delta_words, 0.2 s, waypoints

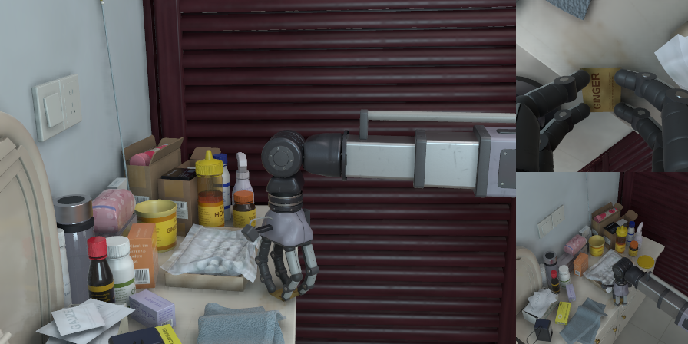R 42 493 997, 0 100 0, -63 0 78, 22, tips 18 -18 146, 18 20 146, -18 20 146, -18 -20 146. Camera 1069, -1 27 96, 100 2 0

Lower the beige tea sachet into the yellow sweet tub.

R right 4 ccw 13 close 15t500506498i500491497m500490497r500510497
